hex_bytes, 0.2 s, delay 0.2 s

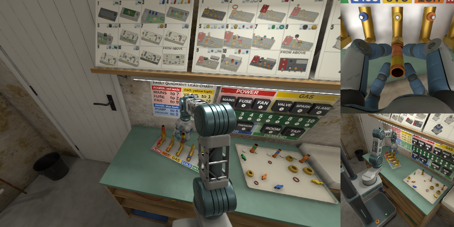R 86 611 538, 0 100 0, -29 0 96, 34, tips 0 -26 158, 27 0 157, 0 27 157, -26 0 157. Base. Camera 735, 0 61 79, 100 0 0

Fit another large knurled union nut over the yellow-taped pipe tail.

8017FF69F800800800C97800800800800800800800800800800800800800800800
